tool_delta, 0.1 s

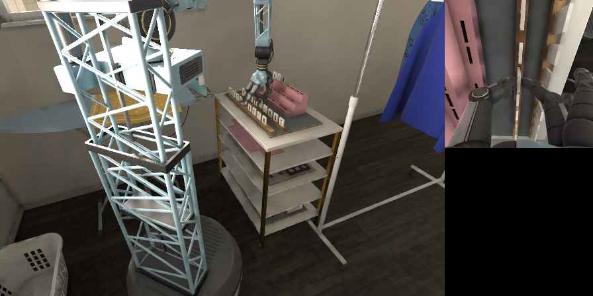R 197 626 1393, -1 100 0, -93 -1 -37, 1, tips 0 -13 175, 30 112 167, 0 11 178, -30 111 168. Base. Camera 709, -2 57 82, 100 4 0

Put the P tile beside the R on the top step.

R498488471502499500499t500507497i500492505m500489496r500494504 B500500500
